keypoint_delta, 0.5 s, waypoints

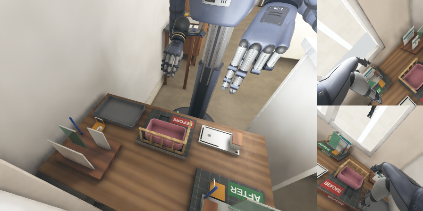R 70 384 571, -11 94 -33, -29 -35 -89, 96, tips 15 -12 123, 21 106 124, 4 106 125, -13 107 122, -28 104 102. L 184 198 287, -1 100 0, 58 0 82, 96, tips 15 12 123, 24 -105 124, 6 -106 125, -10 -40 66, -21 -39 60. Base. Camera 1487, 0 73 68, 100 1 0

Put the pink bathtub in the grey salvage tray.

R499501497501500501501501500 L499502496501499501501500501t500500500i499500500m500500500r500500500l500500500 B613506561
